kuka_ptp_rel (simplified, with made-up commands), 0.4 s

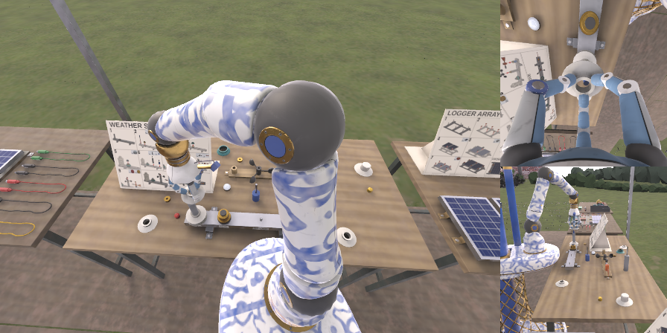R joints -11 14 26 109 -7 58 -97, 393 227 221, -1 0 -100, -75 67 0, 29, tips 0 -22 146, 19 11 146, -21 12 146. Torso joints 585. Base. Head -14 50. Camera 14 133 754, 62 -16 -77, -25 -97 0

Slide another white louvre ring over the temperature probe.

PTP_REL {A1 -1.75, A2 1.83, A3 0.64, A4 -1.11, A5 -1.39, A6 -0.46, A7 0.87}
GRIP(14.6)
